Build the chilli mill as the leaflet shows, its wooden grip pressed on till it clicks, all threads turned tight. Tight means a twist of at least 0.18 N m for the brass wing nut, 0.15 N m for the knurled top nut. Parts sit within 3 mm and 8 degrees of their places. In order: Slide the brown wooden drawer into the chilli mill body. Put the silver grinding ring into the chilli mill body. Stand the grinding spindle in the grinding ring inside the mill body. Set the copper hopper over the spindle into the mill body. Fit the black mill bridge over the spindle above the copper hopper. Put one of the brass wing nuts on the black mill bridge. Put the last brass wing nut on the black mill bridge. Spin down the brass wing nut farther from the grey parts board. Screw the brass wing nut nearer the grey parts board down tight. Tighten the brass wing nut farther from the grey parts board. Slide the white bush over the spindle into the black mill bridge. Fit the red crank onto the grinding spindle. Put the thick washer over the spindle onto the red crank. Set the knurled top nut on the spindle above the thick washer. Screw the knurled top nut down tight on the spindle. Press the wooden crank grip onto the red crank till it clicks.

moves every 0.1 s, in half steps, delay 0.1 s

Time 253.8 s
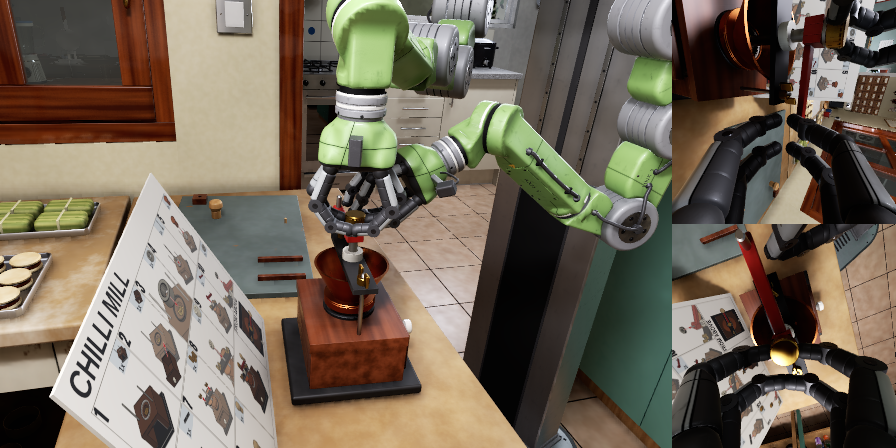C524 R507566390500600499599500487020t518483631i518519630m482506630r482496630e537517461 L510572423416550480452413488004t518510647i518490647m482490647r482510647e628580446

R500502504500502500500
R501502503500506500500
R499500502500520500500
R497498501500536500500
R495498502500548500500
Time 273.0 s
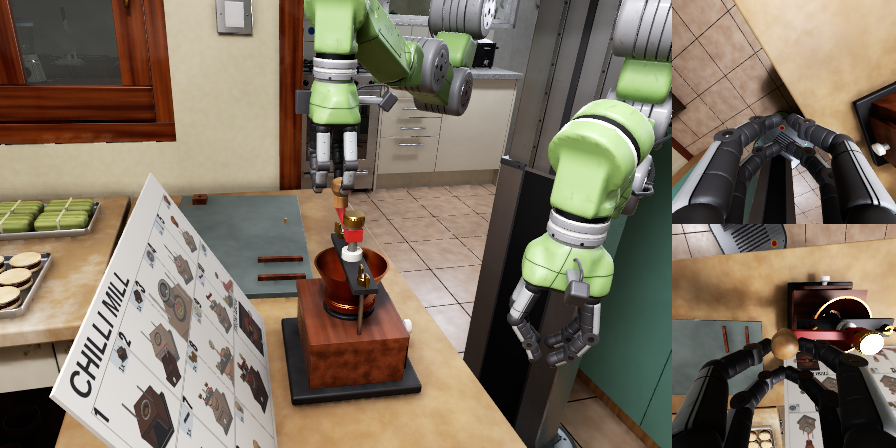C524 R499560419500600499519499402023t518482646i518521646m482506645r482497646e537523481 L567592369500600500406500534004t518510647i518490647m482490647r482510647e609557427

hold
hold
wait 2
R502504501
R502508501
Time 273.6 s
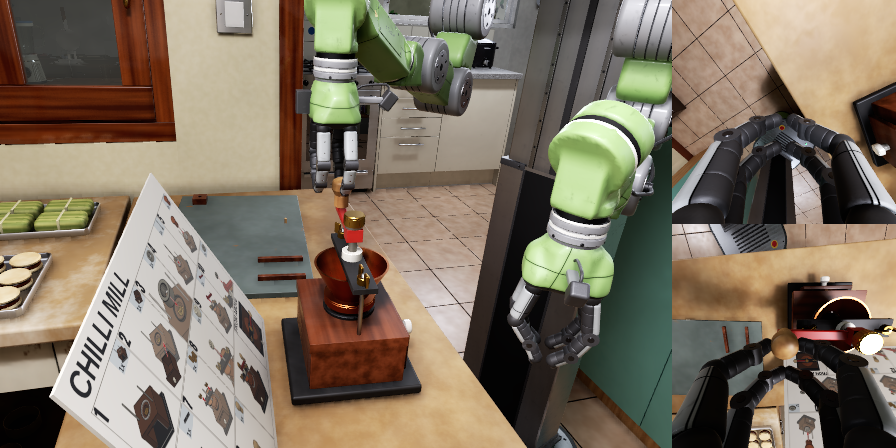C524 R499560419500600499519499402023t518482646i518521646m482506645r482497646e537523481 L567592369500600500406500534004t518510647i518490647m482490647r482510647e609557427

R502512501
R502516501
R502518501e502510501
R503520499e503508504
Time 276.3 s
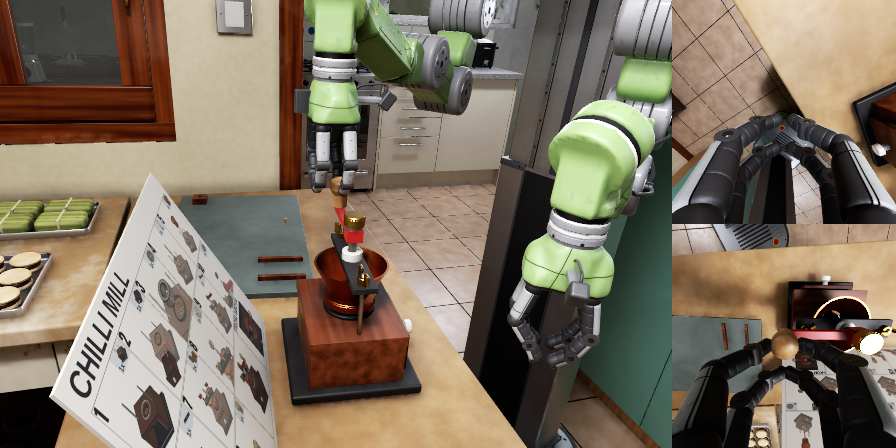C524 R498560418499600500522500402023t518482646i518521646m482506645r482497646e537522481 L567592369500600500406500534004t518510647i518490647m482490647r482510647e609557427

hold
R502500505
hold
R500500504
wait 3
R501498503t500515495i500477491m500479489r500522488
R501496503t500501500i500499500m500499500r500501500
Rt500499500i500501500m500501500r500499500
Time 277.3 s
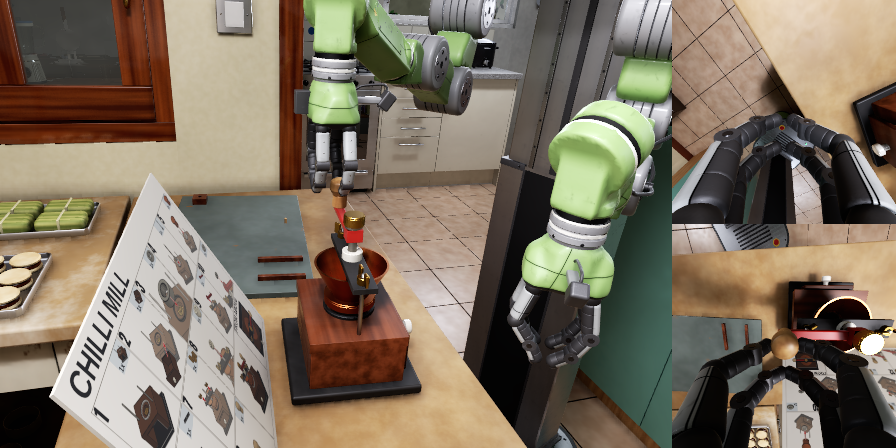C524 R498560419499600500522500402024t518481646i518521646m482506646r482496646e537522481 L567592368500600500406500534004t518510647i518490647m482490647r482510647e609557427

R502492505t500499499i500501499m500501499r500499499
R503472504t500499499i500501499m500501499r500499499
R509454500t500498500i500502500m500502500r500498500
R544458479t500491500i500508501m500512500r500488500
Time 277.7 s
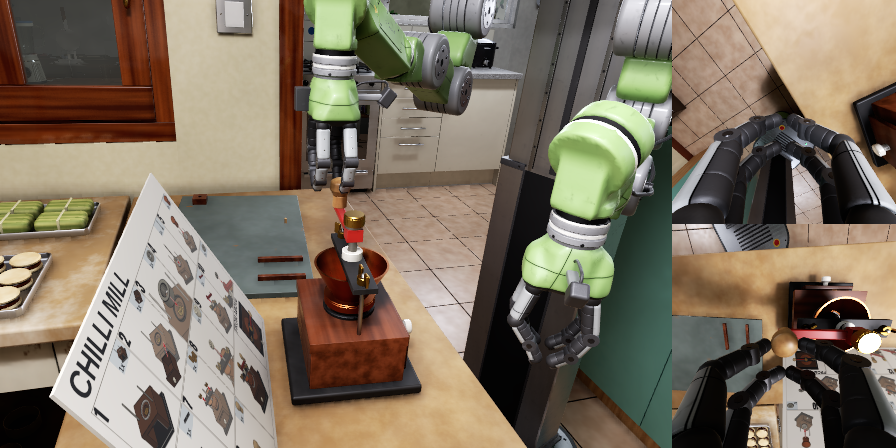C524 R498558419500600500522500402028t518479646i518523645m482509646r482494646e537520481 L567592368500600500406500534004t518510647i518490647m482490647r482510647e609557427

R582482460500502500500t500486501i500514501m500522501r500477500
R604518449500504500500t500483501i500518501m500525501r500472501
R603552451t500482500i500519500m500524500r500474500
R585590460501502498500t500482500i500519500m500521500r500478500e533564483
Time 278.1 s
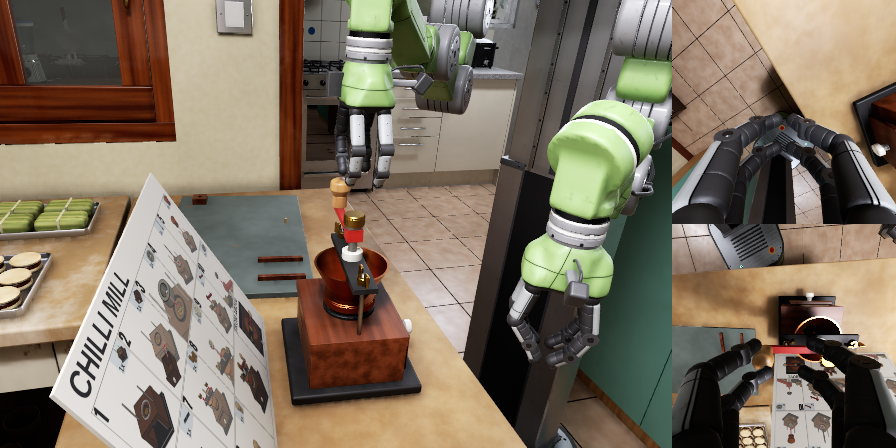C524 R515556410499600500520500402061t518462647i518539647m482531647r482470647e545521476 L567592368500600500406500534004t518510647i518490647m482490647r482510647e609557427

R564614469499502497500t500489500i500512500r500485500
R552628477t500496500i500505500e522586495 Le498498499
R546630480t500501500i500499500
R543626481t500502500i500497500
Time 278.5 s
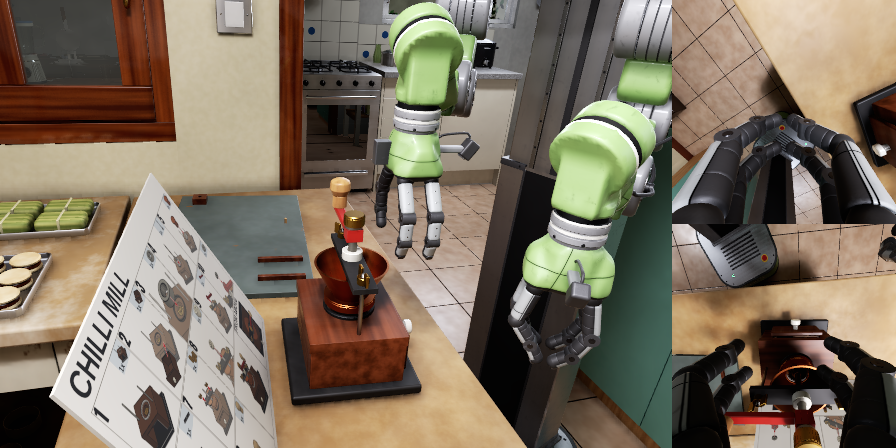C524 R528579403500600501519500402088t518449647i518553647m482548647r482452647e550537475 L567592368500600500406500534004t518510647i518490647m482490647r482510647e609556427

R538616483498502499500i500496500
R528592489m500501500
R513562495
R504530500
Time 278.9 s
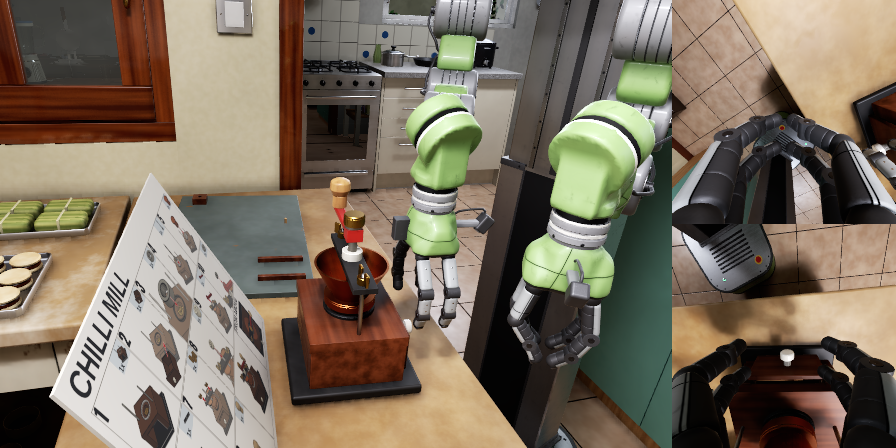C524 R535599400500600501518501402083t518451647i518549647m482548647r482451647e553547474 L567592368500600500406500534004t518510647i518490647m482490647r482510647e609556427

hold
hold
hold
hold
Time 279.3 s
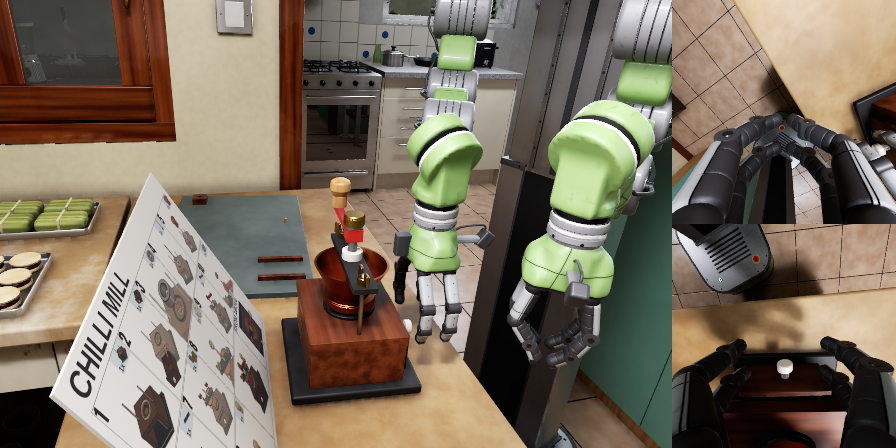C524 R535603400501600500518500402082t518451647i518549647m482549647r482451647e553549474 L567592369500600500406500534004t518510647i518490647m482490647r482510647e609556427

hold
R499498502
hold
R498498504
hold
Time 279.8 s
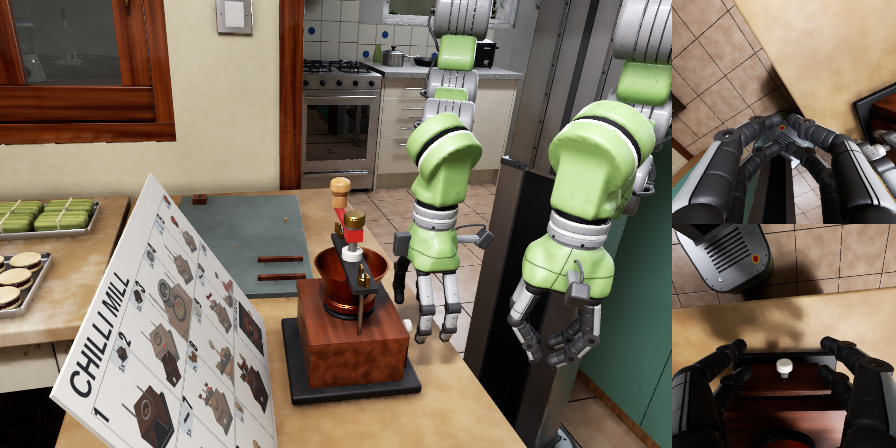C524 R535603399501600500518500402082t518451647i518549647m482549647r482451647e553549474 L567592368500600500406500534004t518510647i518490647m482490647r482510647e609556427

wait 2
R495500502
R488502501
R485504499
R487504500
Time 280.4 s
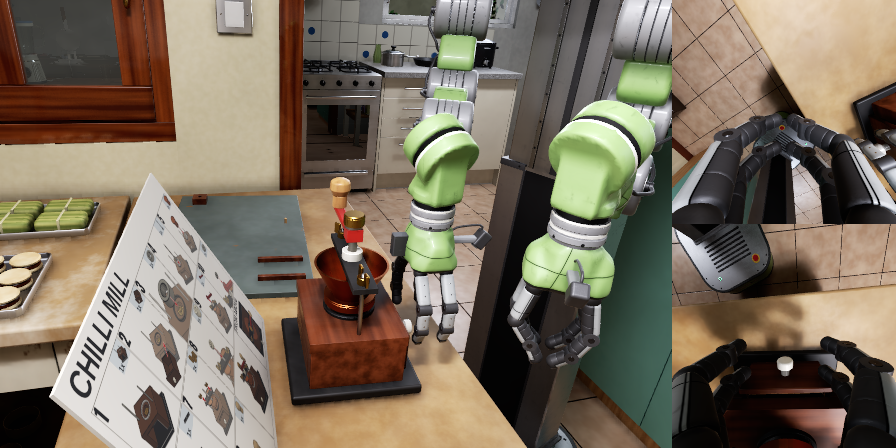C524 R533603399501600500518500402082t518451647i518549647m482549647r482451647e552549474 L567592368500600500406500534004t518510647i518490647m482490647r482510647e609556427

hold
hold
hold
R503498504t500502500i500498500m500498500r500501500 Lt500503500i500497500m500497500r500502500
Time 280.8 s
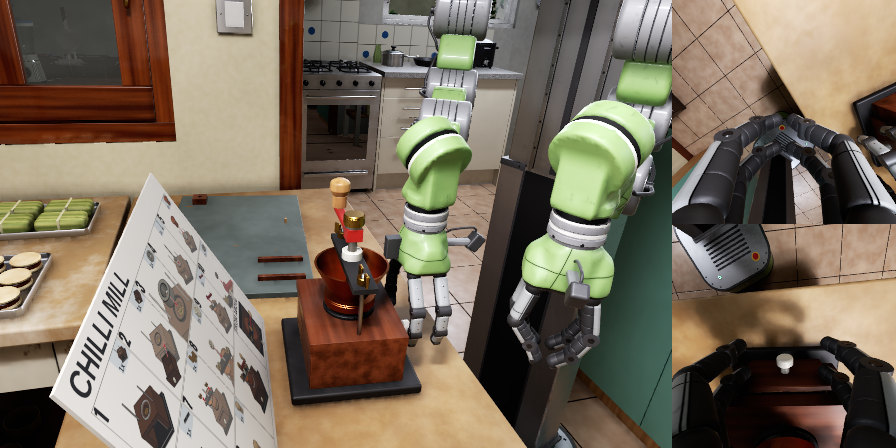C524 R532604399501600500518500402082t518451647i518549647m482549647r482451647e552549473 L567592368500600500406500534004t518510647i518490647m482490647r482510647e609556427

R505494503t500508500i500492500m500492500r500507500 Lt500508500i500492500m500492500r500508500
R507486504t500511500i500489500m500489500r500510500 Lt500513500i500487500m500487500r500513500
R505476503t500506499i500490499m500490499r500510499 Lt500516500i500484500m500484500r500517500
R504462504t500497500i500499500m500499500r500500499 Lt500515500i500484500m500484500r500516500
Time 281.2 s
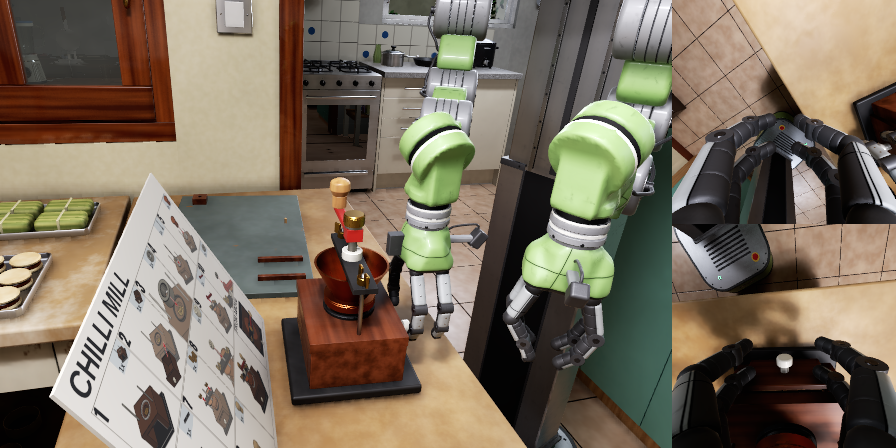C524 R533602399500600500518500402065t518460647i518541647m482541647r482459647e552548474 L567592368500600500406500534024t518521647i518481647m482481647r482519647e609556427

R503446504t500501500i500499500m500499500r500502500
R512420504t500509500i500488499m500488499r500512499
R521398502t500520497i500473494m500473494r500527495
R538384503t500501500i500501500m500501500r500501500
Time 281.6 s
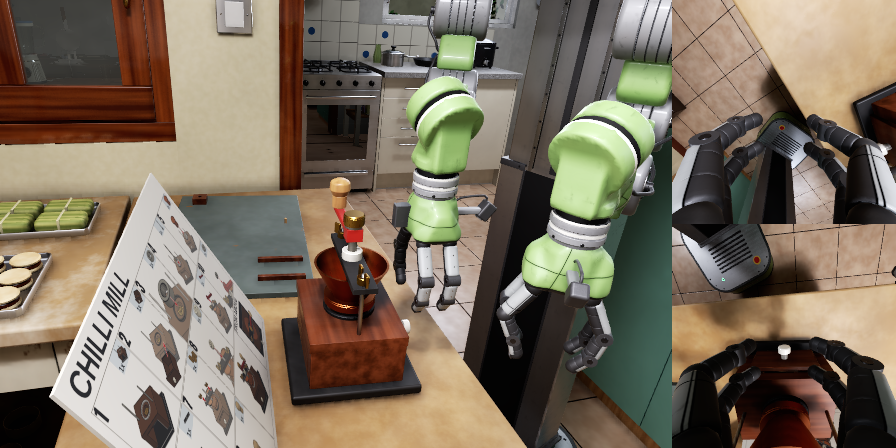C524 R534589399500600499518499402051t518465646i518532646m482532646r482467646e552544473 L567592368500600500406500534049t518533647i518468647m482468647r482532647e609556427

R554380504t500493501i500511502m500511502r500490502
R559384503502500501500r500485502e525410495 Le498502499
R555396503
R541418503
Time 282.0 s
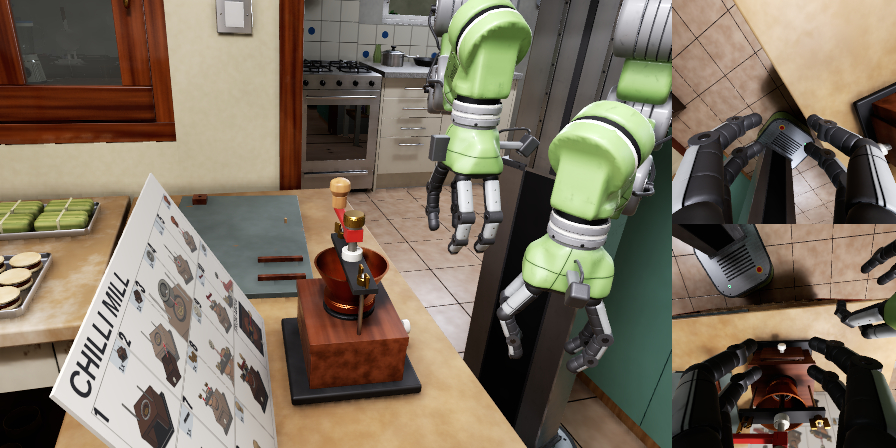C524 R544566399500600500518500402058t518462647i518536647m482536647r482463647e556530472 L567592368500600500406500534049t518533647i518467647m482467647r482533647e609556427

R529448505
R513470504500500500500
hold
hold
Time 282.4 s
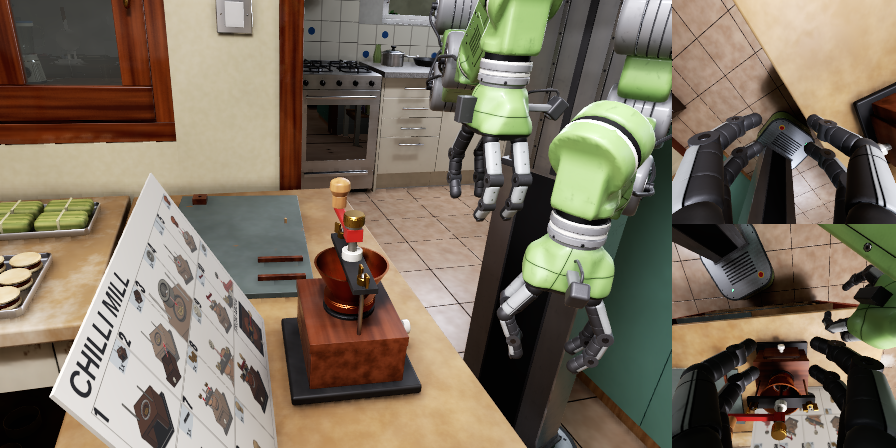C524 R549556399500600500518500402060t518462647i518537647m482537647r482462647e559519472 L567592368500600500406500534049t518533647i518467647m482467647r482533647e609557427

hold
hold
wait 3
R479500501
R453498497
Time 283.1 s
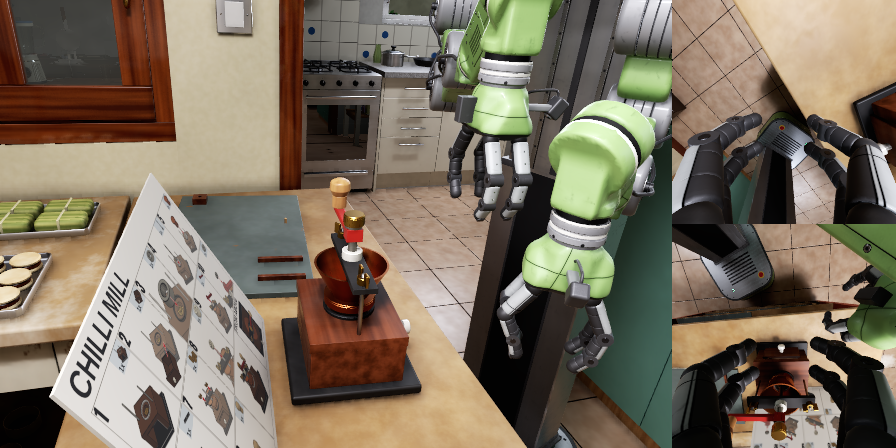C524 R548556399500600500518500402060t518462647i518537647m482537647r482462647e558519471 L567592368500600500406500534049t518533647i518467647m482467647r482533647e609557427

R418498490
R392498484
R372498483
R368498483
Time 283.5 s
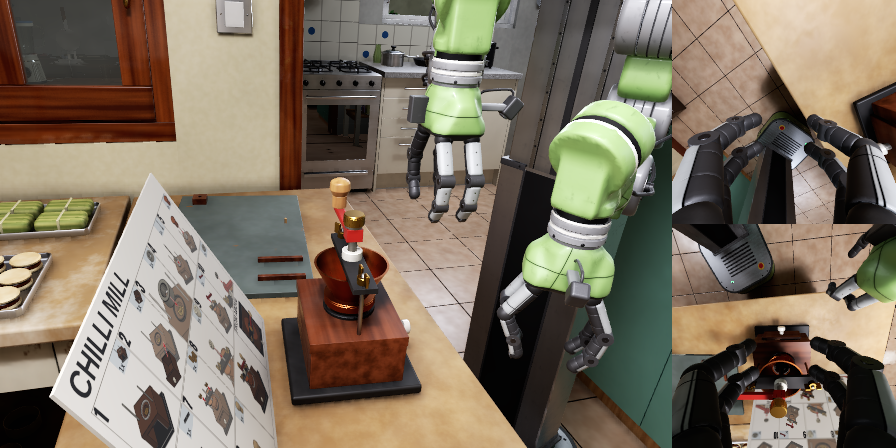C524 R528556396500600501518501402060t518462647i518537647m482537647r482462647e548517466 L567592368500600500406500534049t518533647i518467647m482467647r482533647e609557427

R372504483e432476471 Le499502497
R388514487
R426524492
R462532497
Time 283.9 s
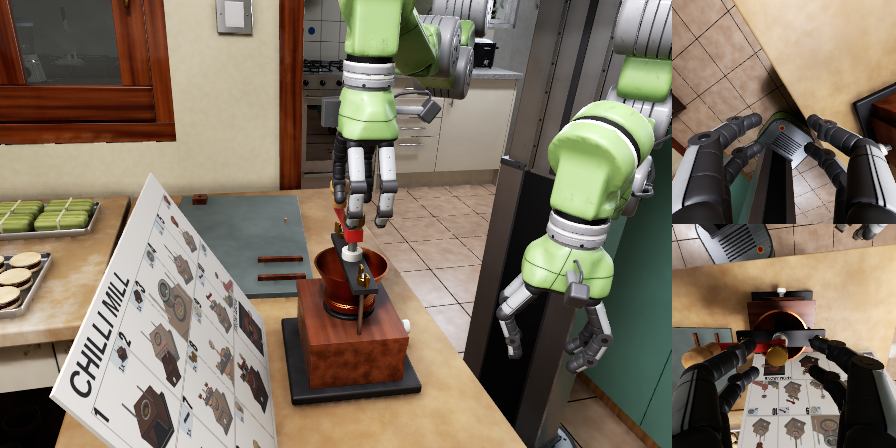C524 R506559393500600501518501402060t518462647i518537647m482537647r482462647e538513462 L566592368500600500406500534049t518533647i518467647m482467647r482533647e609557427

R488522501
R498508504
hold
hold
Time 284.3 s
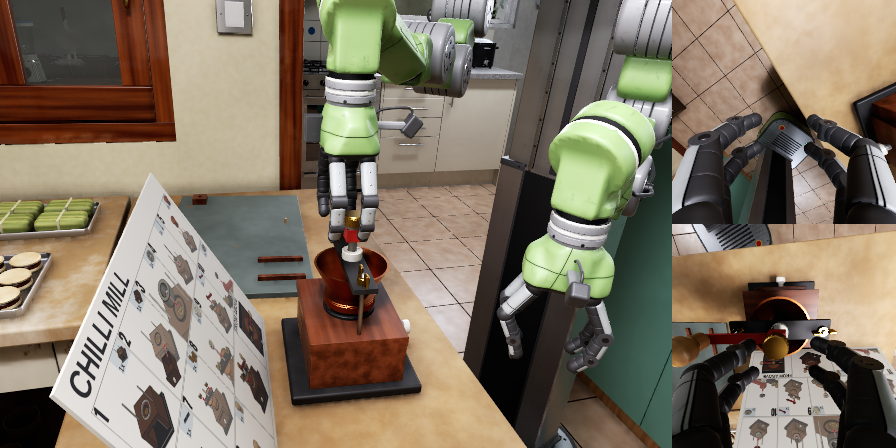C524 R503562392500600500518500402060t518462647i518537647m482537647r482462647e535516461 L567592368500600500406500534049t518533647i518467647m482467647r482533647e609557427

R502500496
R502498492
R504498488
R503498490
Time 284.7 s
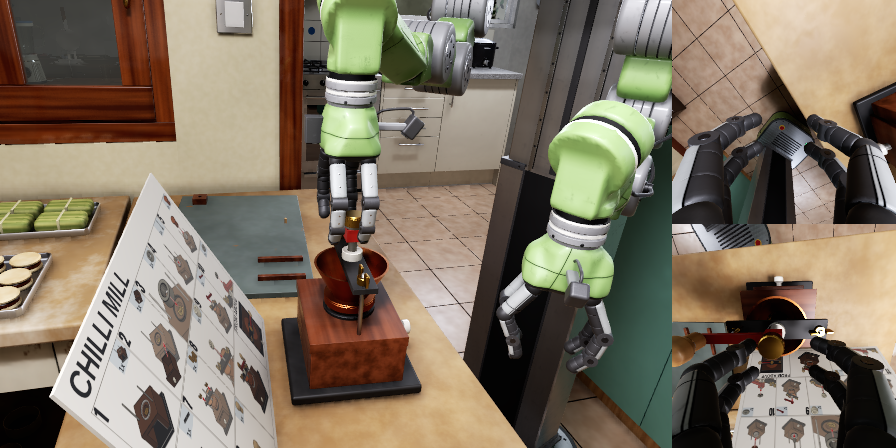C524 R503562391500600500518500402060t518462647i518537647m482537647r482462647e535516460 L567592368500600500406500534049t518533647i518467647m482467647r482533647e609557427

R504498493
R502498496
Rt500501500
R501498503
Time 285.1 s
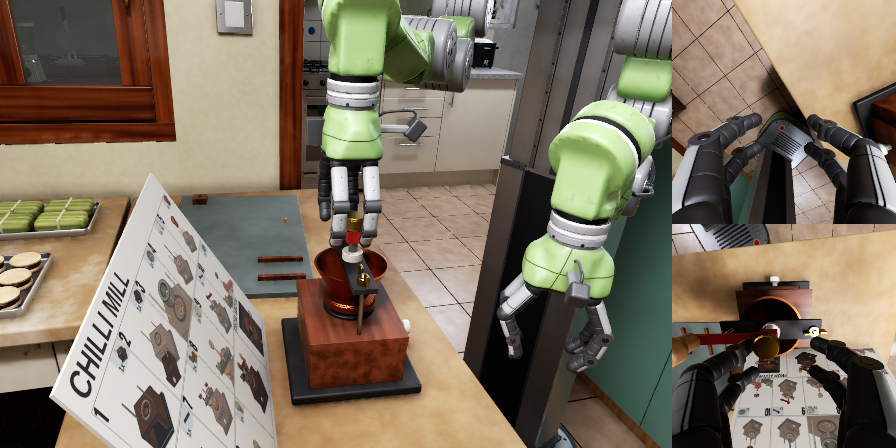C524 R504563389500600500518500402060t518461647i518537647m482537647r482462647e535514458 L567592368500600500406500534049t518533647i518467647m482467647r482533647e609557427

R500498504
R501498507
R499498511t500502499
R499498511
R499498511
